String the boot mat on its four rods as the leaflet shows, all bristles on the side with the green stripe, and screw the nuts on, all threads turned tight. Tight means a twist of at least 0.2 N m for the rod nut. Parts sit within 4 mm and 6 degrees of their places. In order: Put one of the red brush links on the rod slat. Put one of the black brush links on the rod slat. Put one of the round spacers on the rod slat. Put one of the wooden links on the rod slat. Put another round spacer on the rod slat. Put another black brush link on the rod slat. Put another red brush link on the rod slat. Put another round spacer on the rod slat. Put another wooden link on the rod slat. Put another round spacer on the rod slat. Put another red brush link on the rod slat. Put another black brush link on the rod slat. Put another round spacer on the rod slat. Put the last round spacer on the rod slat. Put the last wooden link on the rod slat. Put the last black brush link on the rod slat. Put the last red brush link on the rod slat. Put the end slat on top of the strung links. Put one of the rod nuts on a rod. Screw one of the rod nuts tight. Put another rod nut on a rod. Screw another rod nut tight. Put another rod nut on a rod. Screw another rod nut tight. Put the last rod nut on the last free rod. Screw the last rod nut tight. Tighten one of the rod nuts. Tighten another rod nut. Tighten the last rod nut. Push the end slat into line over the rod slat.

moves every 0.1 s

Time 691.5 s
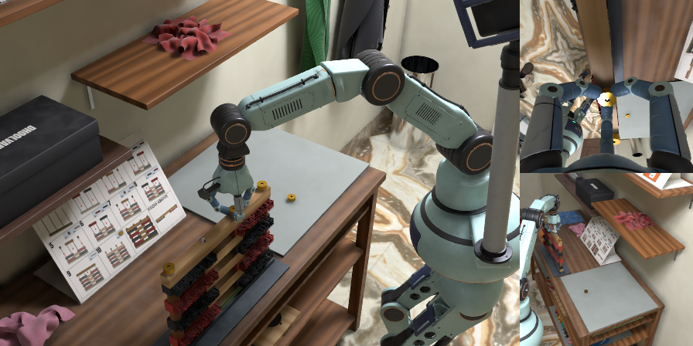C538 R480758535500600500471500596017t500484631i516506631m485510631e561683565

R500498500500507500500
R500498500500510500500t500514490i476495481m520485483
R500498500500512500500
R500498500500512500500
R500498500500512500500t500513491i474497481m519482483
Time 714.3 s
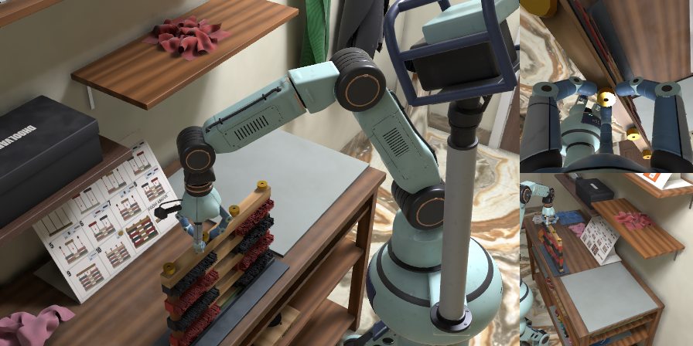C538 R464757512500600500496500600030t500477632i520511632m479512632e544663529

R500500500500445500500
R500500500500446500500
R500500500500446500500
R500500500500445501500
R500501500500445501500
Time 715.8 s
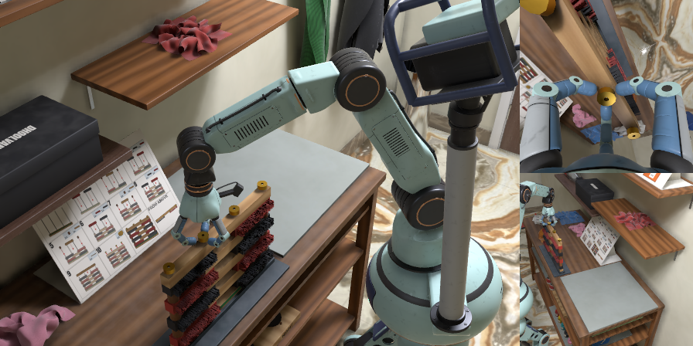C538 R464757512500600500503500400031t500477632i520511632m479512633e544663529

R500500500500446501500
R500500500500445501500
R500500500500446500500
R500500500501445500500
R500500500500445501500
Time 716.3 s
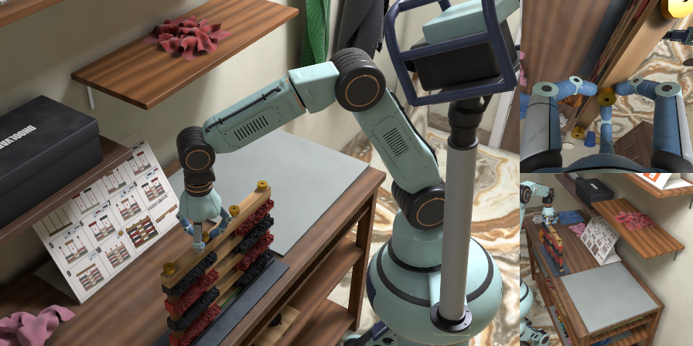C538 R464757512500600500588500452031t500477632i520511632m479512633e543663529

R500500500500449501500
R500500500500469500500
R500500500500490500500
hold
hold
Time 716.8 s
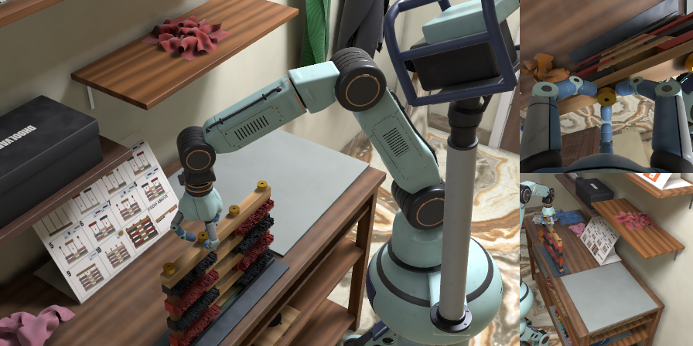C538 R464757512500600500600500499031t500477632i520511632m479512633e544663529

Rt500505501i496498501m505498500
hold
Rm505497499
Rt500504500i495497500m505497500
Rt500499499i499499499m500499499
Rt500501498i496498497m503498498
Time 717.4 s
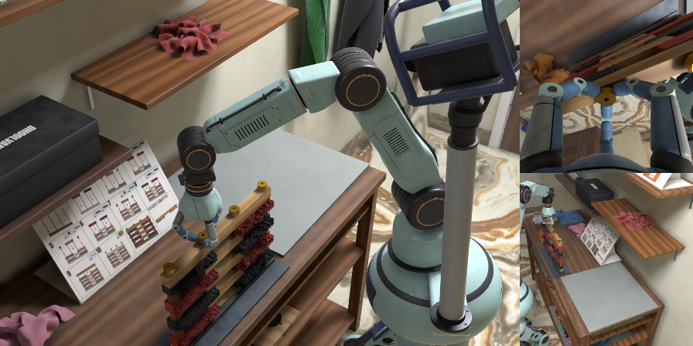C538 R464757512500600500600500499022t500481633i517509633m483510633e544663529

Rt500503496i494497495m506497495
Rt500505497i492496495m508496495
R500500500500504500500
R500499500500525500500
R500499500500547500500
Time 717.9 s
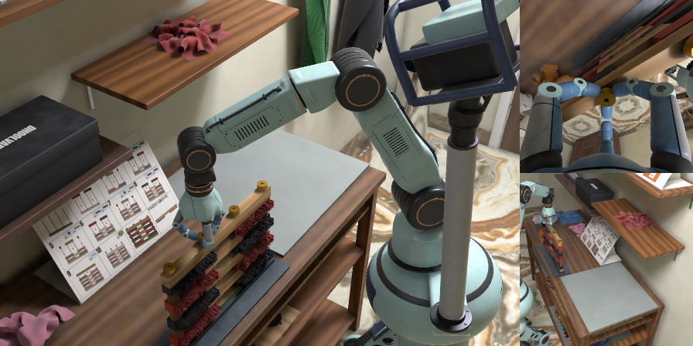C538 R464757512500600500598500482020t500482632i516508632m485509632e544663529

R500499500500556499500
R500499500500558499500
R500500500500559500500
R500499500500558500500
R500499500499560500500
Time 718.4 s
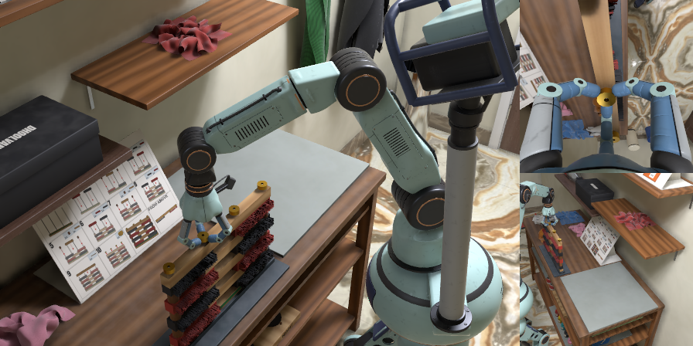C538 R464757512500600500518500402020t500482632i516508632m485509632e544663529

R500500500499559500500
R500499500500559499500
R500499500500559499500
R500500500500559500500
R500500500499559500500m506495496
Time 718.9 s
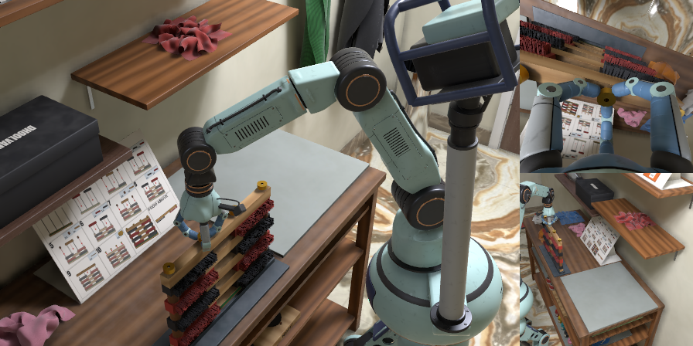C538 R464757512500600500419500441020t500482632i516508632m485509632e544663529

R500499500499558499500
R500499500500559499500
R500500500500560500500
R500500500500559500500
R500499500499559500500
